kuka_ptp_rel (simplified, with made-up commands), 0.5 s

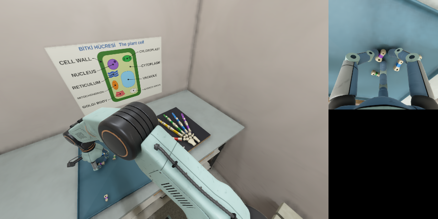R joints -31 40 77 -7 54 50, 494 303 19, 1 0 -100, 96 -27 1, 28, tips 0 -21 146, 19 11 146, -19 11 146. Torso joints 165. Base. Camera 52 165 646, 65 -41 -64, -53 -85 0

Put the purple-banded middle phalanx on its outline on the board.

PTP_REL {A1 0.03, A2 -0.07, A3 -0.04, A4 0.02, A5 0.09, A6 -0.05}
GRIP(1.5)
SET_thumb({thumb_x 0.0, thumb_y 0.8, thumb_z -1.5})
SET_index({index_x -1.3, index_y -0.7, index_z -2.7})
SET_middle({middle_x 2.4, middle_y -1.1, middle_z -2.5})
